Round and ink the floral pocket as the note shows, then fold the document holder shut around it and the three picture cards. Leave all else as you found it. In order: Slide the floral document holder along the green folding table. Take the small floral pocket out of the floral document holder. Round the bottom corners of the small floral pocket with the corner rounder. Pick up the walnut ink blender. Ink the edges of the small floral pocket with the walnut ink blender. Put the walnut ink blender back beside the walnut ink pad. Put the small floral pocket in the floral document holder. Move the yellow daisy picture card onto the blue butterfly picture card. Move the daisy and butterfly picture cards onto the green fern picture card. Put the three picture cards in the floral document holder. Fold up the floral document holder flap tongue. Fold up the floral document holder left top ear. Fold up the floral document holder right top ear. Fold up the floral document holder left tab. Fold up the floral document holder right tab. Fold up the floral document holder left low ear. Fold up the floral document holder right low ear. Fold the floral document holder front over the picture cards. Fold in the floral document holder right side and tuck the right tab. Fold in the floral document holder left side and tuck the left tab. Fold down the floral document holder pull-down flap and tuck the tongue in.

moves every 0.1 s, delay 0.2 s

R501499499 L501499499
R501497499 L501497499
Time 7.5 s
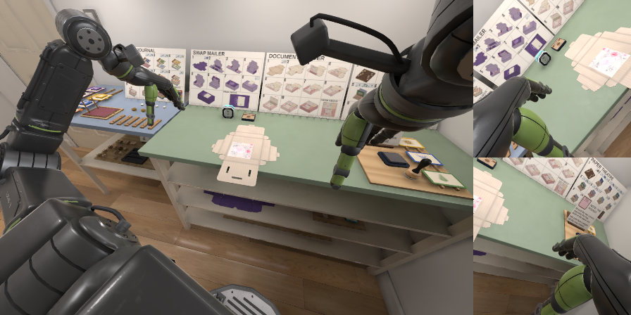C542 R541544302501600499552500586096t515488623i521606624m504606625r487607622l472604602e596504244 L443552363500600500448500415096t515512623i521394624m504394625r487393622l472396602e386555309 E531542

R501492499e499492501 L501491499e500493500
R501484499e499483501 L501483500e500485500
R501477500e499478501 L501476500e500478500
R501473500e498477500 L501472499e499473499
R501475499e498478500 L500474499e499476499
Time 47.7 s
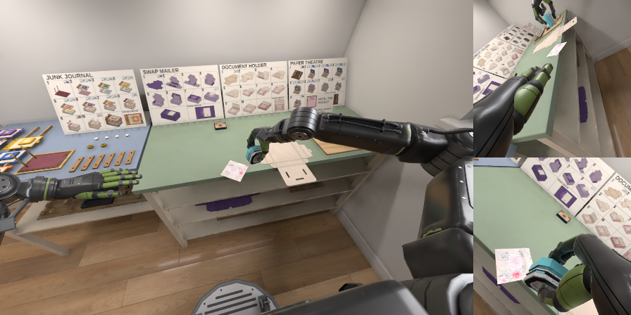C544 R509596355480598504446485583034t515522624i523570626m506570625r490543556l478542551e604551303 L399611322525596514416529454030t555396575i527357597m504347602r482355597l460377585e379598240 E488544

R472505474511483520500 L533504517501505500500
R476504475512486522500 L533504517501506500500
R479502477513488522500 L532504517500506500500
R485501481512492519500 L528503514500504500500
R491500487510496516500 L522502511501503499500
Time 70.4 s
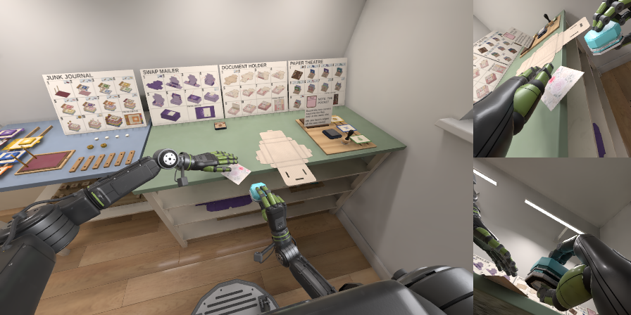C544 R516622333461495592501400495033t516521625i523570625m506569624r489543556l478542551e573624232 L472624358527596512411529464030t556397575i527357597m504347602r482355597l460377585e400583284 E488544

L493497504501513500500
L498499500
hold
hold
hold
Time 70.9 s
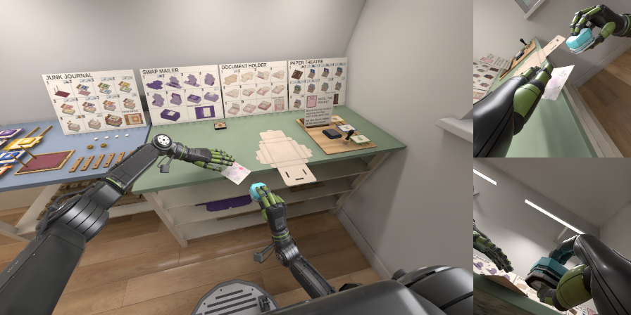C544 R516622333461495592502400495033t516521625i523570625m506569624r489543556l478542551e573624232 L468624361530595504405530490030t556397575i527357597m504347602r482355597l460377585e407582289 E488544

L501507504500507501500
L503513507500513501500
L505514508500514500500
L503510506500511500500
L502506502500507501500
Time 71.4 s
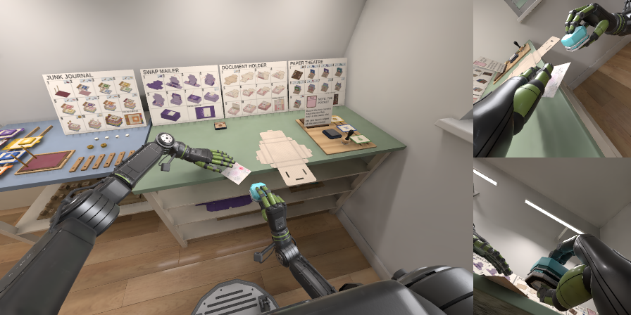C544 R516622333461495592501400495033t516521625i523570625m506569624r489543556l478542551e573624232 L468627363529596501404529501030t556397575i527357597m504347602r482355597l460377585e421578296 E488544

L500502499500503501500e530486509
Le513493503
hold
hold
hold
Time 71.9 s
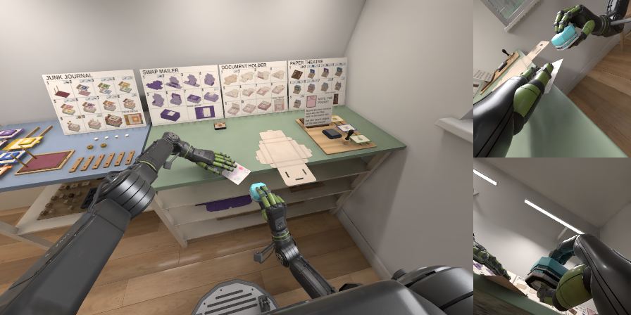C544 R516622333461495592502400495033t516521625i523570625m506569624r489543556l478542551e573624232 L469630364529596498405529510030t556397575i527357597m504347602r482355597l460377585e434573300 E488544

hold
hold
L499499498e496503500
Le495503500
hold
L499498499
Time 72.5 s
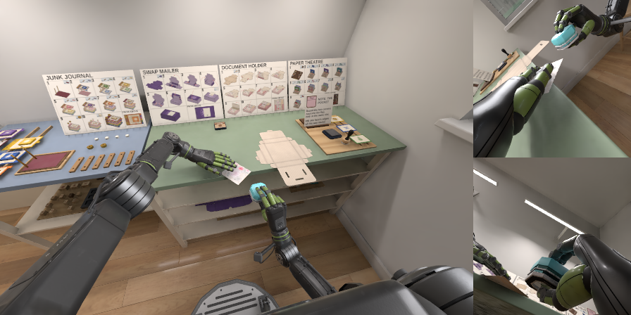C544 R516622333461495592502400495033t516521625i523570625m506569624r489543556l478542551e573624232 L469630364529596498405529510030t556397575i527357597m504347602r482355597l460377585e433573300 E488544

hold
L499502499500498500500
L501506497500494500500
L501508494500492500500
L500509492500492499500
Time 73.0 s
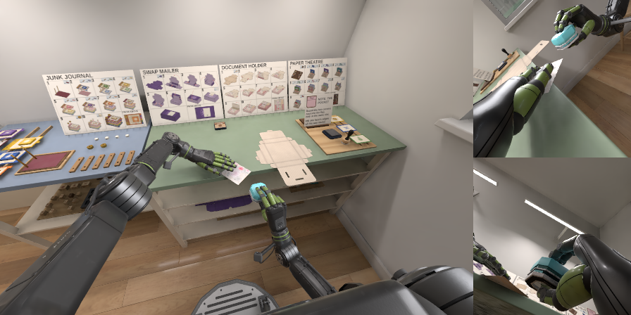C544 R516622333461495592502400495033t516521625i523570625m506569624r489543556l478542551e573624232 L469631364529596499405529507030t556397575i527357597m504347602r482355597l460377585e427577298 E488544

L501511495
L501512498
L501507499
Li499501501r500501501
Li499502502m501503504r500502502
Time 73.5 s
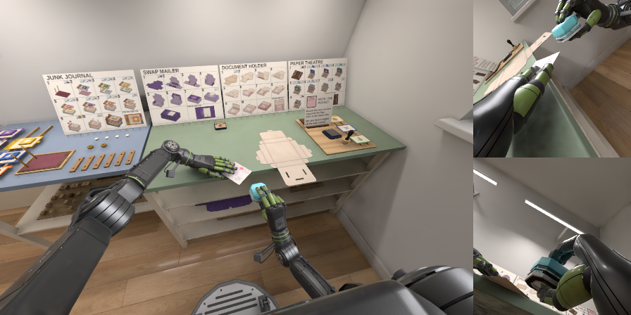C544 R516622333461495592501400495033t516521625i523570625m506569624r489543556l478542551e573624232 L470636363531595501405531499032t556397575i527355595m504344599r482354596l460377585e421583294 E488544

Li499502503m501504505
L499503498500499502500r500503503
L498503496500495502500i499503503m501505505
L497503494500491503500i499503503m501505506
L496503493499489503500i499503503m501505506
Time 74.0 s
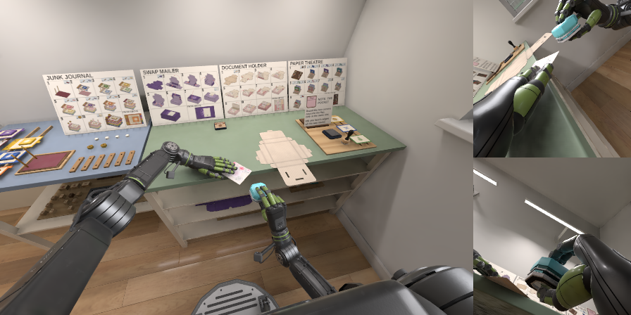C544 R516622333461495592502400495033t516521625i523570625m506569624r489543556l478542551e573624232 L470636363531595502405532498032t556397575i527355595m504345599r482354596l460377585e418585292 E488544

L496504492499488502500r500503503
L497504492499487502500m501506507e474506483
L498504492499487502500i498503504
L498504493499489502500m500507507r499502503
L498504494499491502500
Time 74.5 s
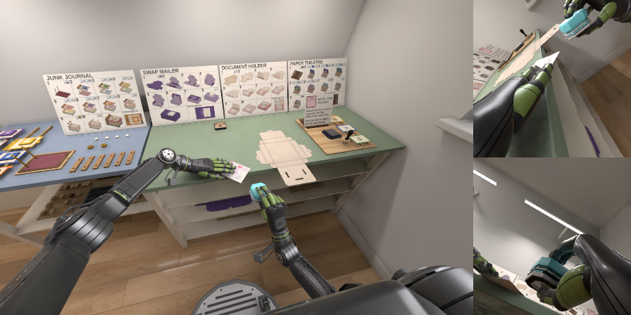C544 R516622333461495592502400495033t516521625i523570625m506569624r489543556l478542551e573624232 L469636359530595508407531478031t556397575i528356596m505345600r483355597l460377585e404589284 E488544

hold
hold
Li498502502
Lm500506507r500501501
R496499501
R488500503 Lr500501500
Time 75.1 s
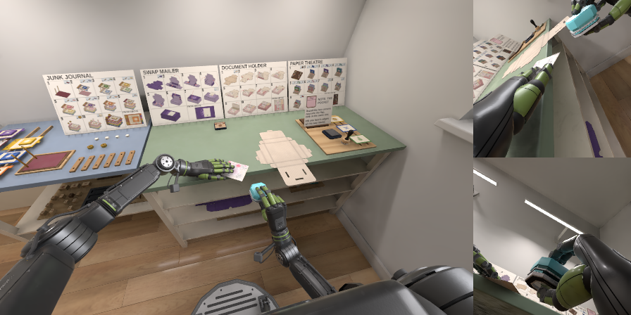C544 R516622333461495592502400495033t516521625i523570625m506569624r489543556l478542551e573624232 L469636358529595511410531470030t556397575i527357597m505346601r482356598l460377585e401590281 E488544

R481500506500499500500 Li498502502
R480500508
R482499510500499500500t503513498m500497500
R486499511 Li499502501r499500500
R490499510 Lm499507507
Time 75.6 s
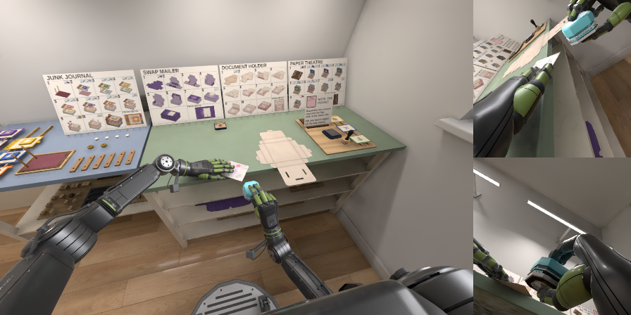C544 R508622337460495592502400495033t516521625i523570625m506569624r489543556l478542551e567627236 L469636358529595512410532469030t556397575i526357597m505346602r482356598l460377585e401590281 E488544

R495499505t501512498 Lr500499500
Li499501502
R500499499 Li500502503
Li500501502
hold
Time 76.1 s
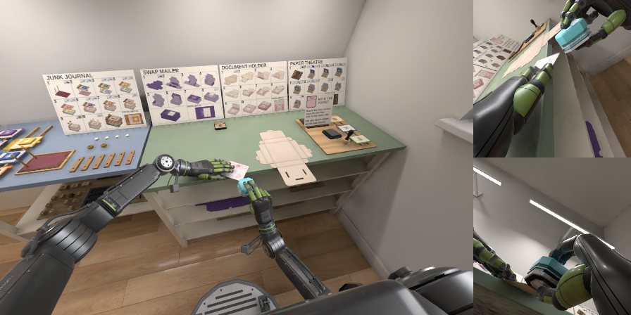C544 R505622339460495592502400495033t518522625i523571626m506569625r489543556l478542551e565628239 L469636358529595511410531469030t556397575i526357597m505346601r482355598l460377585e401590281 E488544

R500499500500499499500t499511498
R500499501500497497500 Lm499508508
R500499503500496494500 Li500501501
R500499503500495493500 Li501501501
R500498503500496495500
R500499502500498497500 Lm498508508
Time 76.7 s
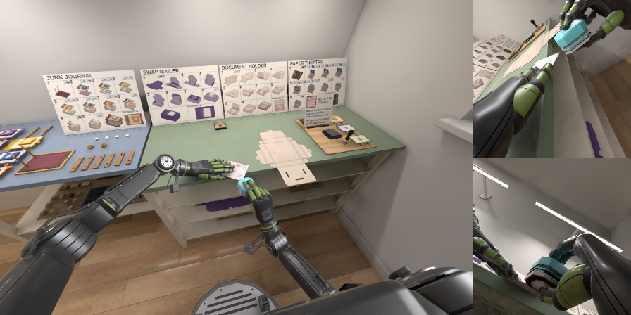C544 R505623340455498589495400495033t516522625i523571626m506570625r489543556l478542551e569627241 L469636358529595511410532469030t556397575i526357597m505346601r482355598l460377585e401590281 E488544

R500499500 Li501500501
hold
hold
R499499502500500502500 Li500500499m498508509
R497499504500500503500 Li501499499
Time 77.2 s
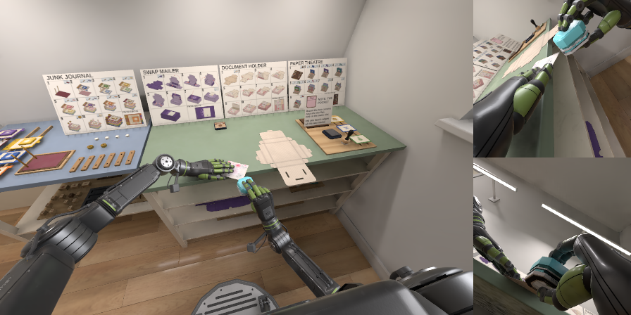C544 R505622341453499588492400495033t516522625i523571626m506570625r489543556l478542551e571626242 L469636358529595511410532469030t556397575i527356597m505346601r482355598l460377585e401590281 E488544

R496499505 Li501499498
R497499505
R498499503
Li500499498
R500499500
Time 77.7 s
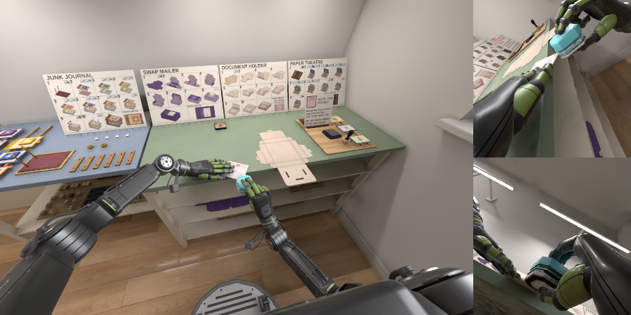C544 R503622343453498588495400495033t516522625i523571626m506570625r489543556l478542551e569627244 L469636358530595512410532469030t556397575i527357598m504346602r482355598l460377585e401590281 E488544

hold
Li500499497
R499499503 Li500499496
R497499506 Lm498509508
R496500508t501511498m500496498 Li500498496
R496500507 Li500500501
R498499504
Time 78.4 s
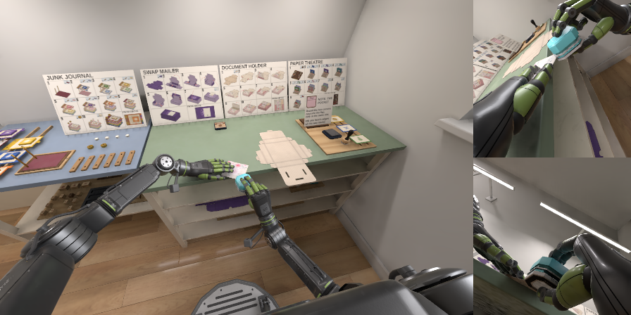C544 R502623345453498588495400495033t516522625i523571626m506570625r489543556l478542551e568627246 L469636358529595512410532469031t556397575i527356594m504346601r482355598l460377585e401590281 E488544

hold
Lm499509510
hold
R500499500
R500499501
hold
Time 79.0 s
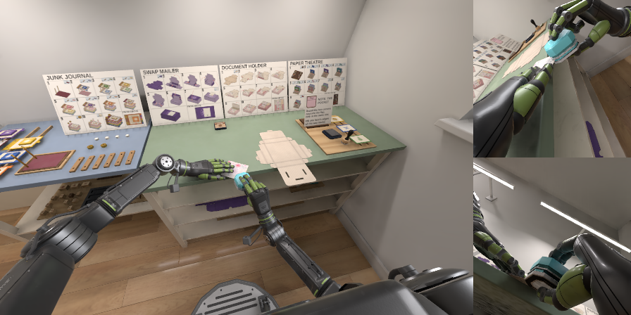C544 R502623346453498588495400495033t516522625i523571626m506569625r489543556l478542551e567628247 L469636358529595512410532469030t556397575i527357597m504346602r482355598l460377585e401590281 E488544

R499499501
hold
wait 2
R500500500t501521495i499490498m500491497r500500501l500499501 Lm500509510
Rt503533488i498484495m499485494r500499501
R500500500t504541483i498480494m499482492r500500501 Lm500510510
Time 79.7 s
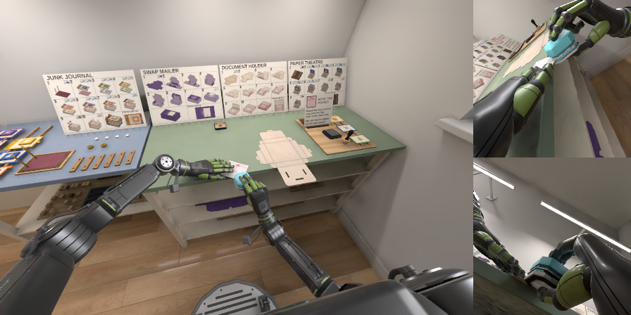C544 R502623347453498588495400495033t516522625i523570626m506569624r490543556l478542551e567628248 L469636358529595512410532469030t556397575i527357597m504346602r482355598l460377585e401590281 E488544

Ri498480494r500500499l500501499 Lm500509509
Rm500482493
Lm500510509
Ri498479494
hold
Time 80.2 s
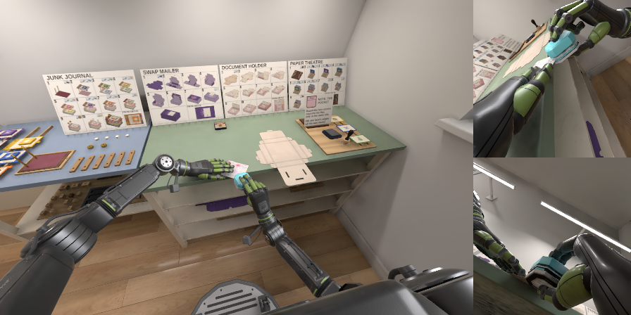C544 R502623347453498588495400495029t517525624i523570625m506568624r490543556l478542551e567628248 L469636358530595512410532469030t556397575i527357597m504346602r482355598l460377585e401590281 E488544

Rt502530489i498483495m499486494
Rt500511498i499494499m500495499 Lm501509510
R500498500t500499500i500501500m500501500
Ri500501500
R500498500 Lm501510510
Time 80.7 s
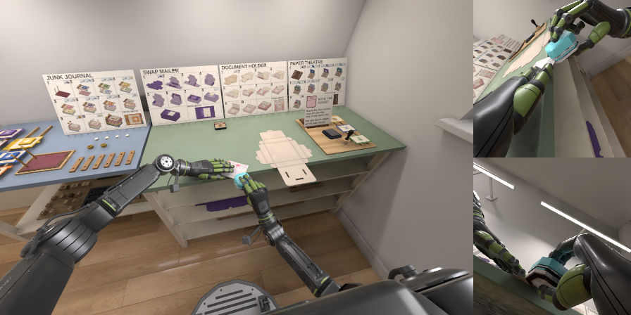C544 R502623347453498588495400495033t516521625i523570626m506568625r490543556l478542551e567628248 L469636358529595512410532469030t556397575i527357597m504346602r482355598l460377585e401590281 E488544

hold
Rt498507499i500497499m500499500r500498510l501497508
R500499499t499512498i500495499m500497500r500498507l501497506
R503499492t499513498i500495499m500497499r500500502l501499502
R507499485t501512498m500496499r500500497 Lm500510509
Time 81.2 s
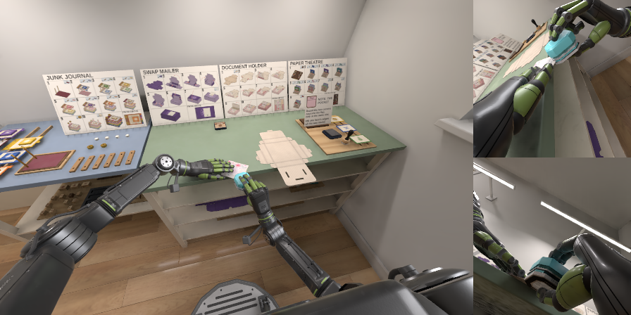C544 R502622347453498588495400495034t515521625i524570625m506570625r490540563l478539557e567628247 L469636358530595512410532469030t556397575i527357597m505347602r482355598l460377585e401590281 E488544

R510499481r500500497
R512499482i499495499r500501497l501501498
R516499484500501500500r500501497l501501498
R521498486500502500500
R523499486500503500500t502512498r500501498l500501498
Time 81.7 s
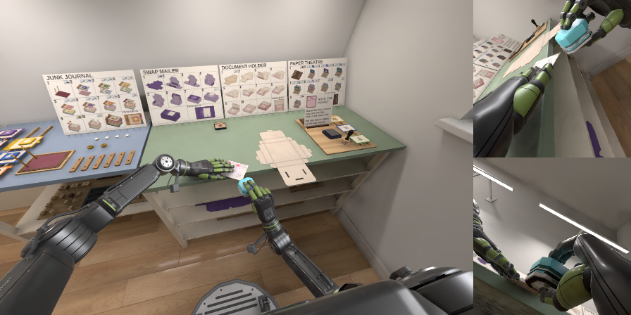C544 R507623338454498589494400495033t515522625i524570625m506570625r490542558l479541553e572626239 L469636358529595512410532469030t556397575i527357597m504347601r482355598l460377585e401590281 E488544

R521499487
R513499492
Lm501510510
hold
Lm501509510
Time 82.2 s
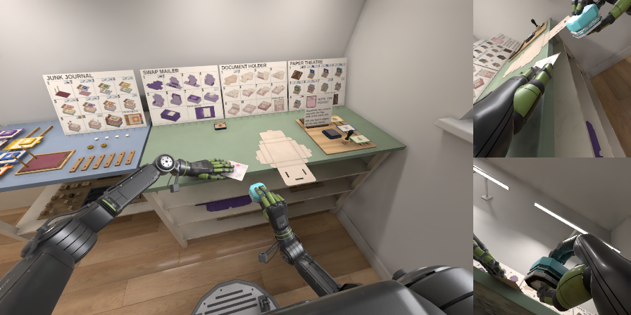C544 R516622333456499590494400496033t516522625i523570625m506569625r490542557l478542551e577623234 L469636358529595512410532469030t556397575i527357597m504347602r482355598l460377585e401590281 E488544

R500499500
hold
R500493508496498500500 L500505499499497502500
R499483522488492499500 L500505500499492502500m501510510
R497474531481488497500 L501505501498487503500
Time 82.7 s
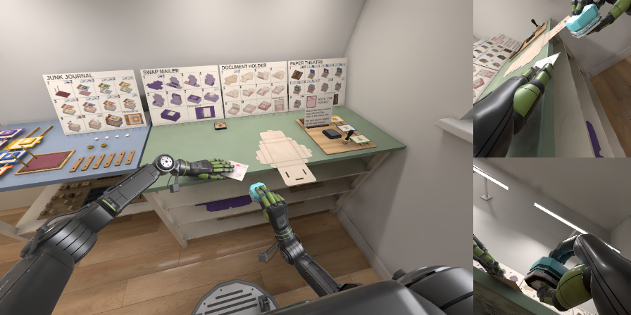C544 R516622335455501589494400498033t517521625i523570625m506569625r490542557l478542551e578623234 L469636358530595512411532467030t556397575i527357597m506347602r482355598l460377585e401590281 E488544

R495471532478486496500 L502505503498483503500m498510510
R494470528476487495500 L504505503498481503500m496510510
R494470524475488494500 L505505501498480502500
R494471518474490492500 L507505499498479502500m495510510
R495474513474492490500 L509505497498480502500m495510510e501502500
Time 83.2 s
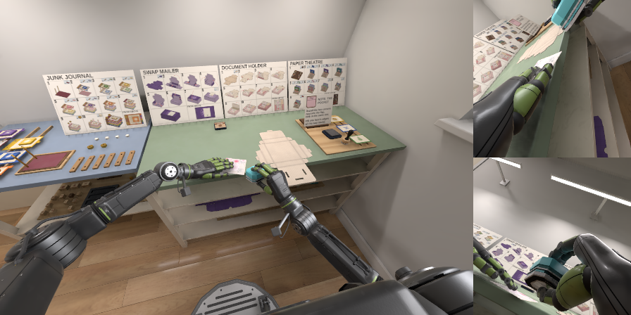C544 R513609349438537569483408535033t517522625i523570625m506569625r490542557l478542551e593615250 L471636360525595520424532443030t556397575i527357597m507347602r482355598l460377585e396589278 E488544

R498477509475494489500 L509504497498482502500m495510510
R501479506475497487500 L508504498497483502500
R504482503476500485500 L505504499497487502500
R507485501477503484500 Lm497509509
R511487500478506483500 L498498499
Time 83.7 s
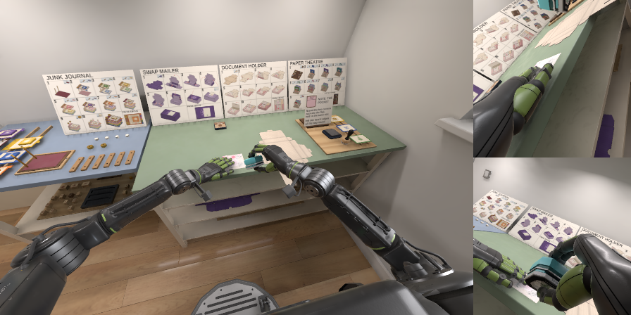C544 R512599353446575537462439569033t517522625i523570625m506570625r490542557l478542551e601604271 L476635359518595526445532423030t556397575i527357597m504347603r482355598l460377585e399595275 E488544

R514488499479509481500 L497486500
R517489499481511481500 L497477500m499507507
R519490498483513481500 L499474499m500501501
R521490497486515481500 L491476491500501501500m502494494
R521489496488516481500 L477479479500505500500m503493493
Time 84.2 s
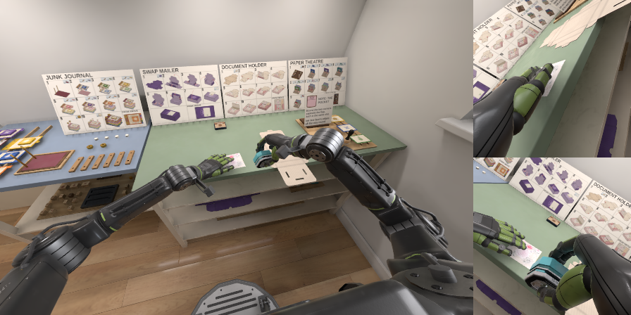C544 R522595352479597511463482591033t517522625i523570625m506570625r490542557l478542551e598592291 L476628358516596525446530421026t556397575i527357597m502355611r482355598l460377585e398592277 E488544

R516491496491513485500 L466482470500508500500m502493493e460477477
R507494498496507492500 L463483467500509500500
R502498499 L463484466499510500500
Rt501511498m500495498r500501499 L464484466499510500500m500500499
L464483467500509500500m500499499
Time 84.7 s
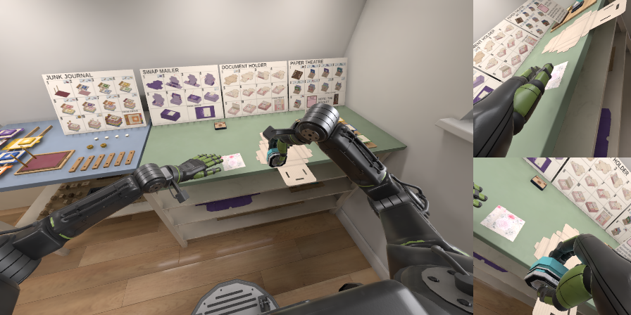C544 R530592351500600500479500598033t517522625i523570625m506570625r490542557l478542551e594586301 L460618344519596523436529429030t556397575i527357597m504346602r482355598l460377585e380581265 E488544

L464483467500509500500m500500499
L464484467499509500500
L464484467499510500500m500501501
L464483467499510500500
L464483467500509499500
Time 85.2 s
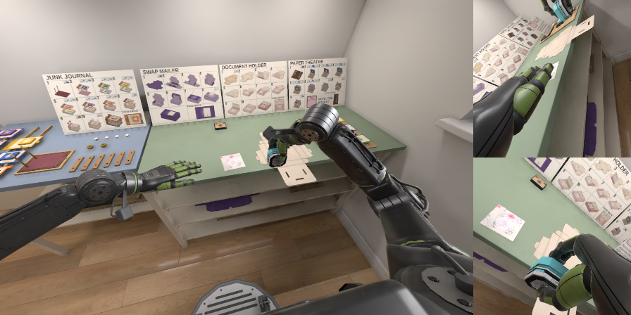C544 R530592351500600500479500598033t517522625i523570625m506569625r490543556l478542551e594586301 L441610326522596519424529441030t556397575i527357597m504347602r482355598l460377585e366569245 E488544

L472487474500507499500
L486493487
hold
hold
hold
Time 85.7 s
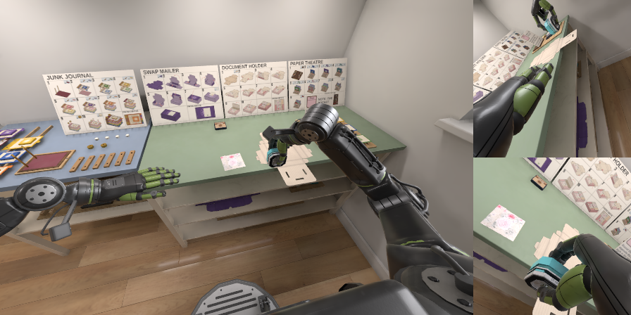C544 R530592351500600500479500598033t517522625i523570625m506569625r490543556l478542551e594586301 L430605316525595517419530449030t556397575i527357597m504347602r482355598l460377585e363563232 E488544

hold
hold
R500498498
R500498498
hold
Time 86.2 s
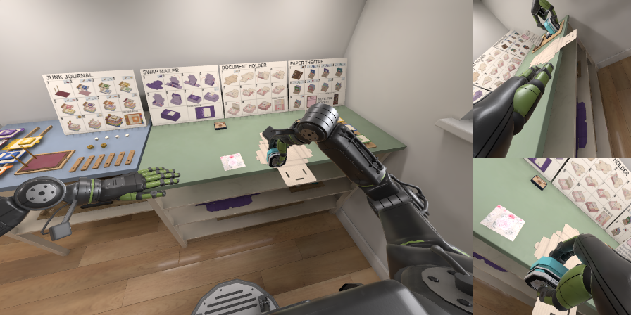C544 R530592351500600500479500598033t517522625i523570625m506569625r490543556l478542551e594586301 L430605316525595517419530449030t556397575i527357597m504347602r482355598l460377585e363563232 E488544

hold
B503502500
B510509502
B521518503
B531526505
R495500503 B539533506
